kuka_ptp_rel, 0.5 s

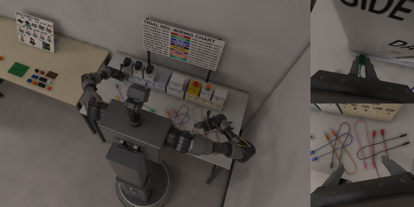R joints 38 67 -59 131 -65 -35 111, 391 -341 209, 33 16 -93, 42 -91 0, 110. L joints 52 43 -80 64 -31 -22 94, 647 413 76, 50 0 -86, 0 -100 0, 17. Torso joints 927. Base. Camera -400 -304 1874, 44 19 -88, 37 -93 -1

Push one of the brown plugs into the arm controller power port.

R: PTP_REL {A1 -0.04, A2 -0.08, A3 -0.02, A4 -0.09, A5 0.03, A6 -0.05, A7 -0.07}
L: PTP_REL {A1 0.15, A2 1.15, A3 -0.44, A4 2.38, A5 -0.16, A6 -0.81, A7 0.93}
L: GRIP(29.8)
SET_base({forward -0.3, left 0.0, turn_left 0.04})
